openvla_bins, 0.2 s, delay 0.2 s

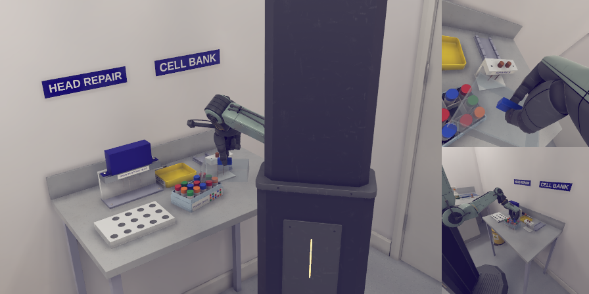R 16 41 1606, 5 91 42, 23 -42 88, 0, tips 20 43 148, 22 71 149, 8 54 76, -13 51 67. Base. Camera 821, -4 -92 -40

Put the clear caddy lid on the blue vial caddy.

109 130 124 127 84 108 0 128 128 128 128 128 128 128 128 128 128 128 128 128 128 128
